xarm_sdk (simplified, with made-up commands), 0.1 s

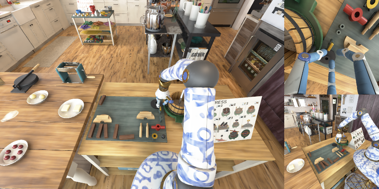R 555 32 120, 0 0 -100, 1 100 0, 30, tips 0 -23 147, 20 12 146, -20 12 147. Base. Camera 19 153 796, 68 1 -74, 2 -100 0
arm.set_servo_cartesian([555.5, 32.1, 119.9, 179.9, -0.2, 179.5])
arm.set_gripper_position(180)
arm.move_thumb(0.0, -22.9, 146.8)
arm.move_index(20.3, 11.5, 146.0)
arm.move_middle(-19.7, 11.7, 146.8)
base.move(0.0, 0.0, 0.0)

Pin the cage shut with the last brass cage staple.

arm.set_servo_cartesian([555.7, 32.3, 115.9, 179.9, -0.1, 179.5])
arm.set_gripper_position(181)
arm.move_thumb(0.0, -22.8, 146.8)
arm.move_index(20.3, 11.4, 146.1)
arm.move_middle(-19.7, 11.2, 146.0)
base.move(-0.1, 0.1, 0.0)
